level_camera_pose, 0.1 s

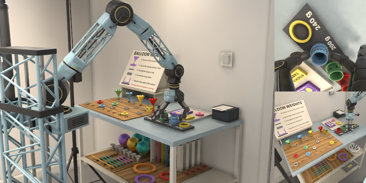R 204 544 1863, 0 100 0, -100 0 4, 56, tips 0 -41 164, 30 116 164, 0 38 165, -30 119 161. Camera 584, 0 20 98, 100 1 0
R551636716500600500400500504056t500500500i500500500m500500500r500500500

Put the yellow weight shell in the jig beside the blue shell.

R551634717500600500400500504055t500501499i500505496r500504497
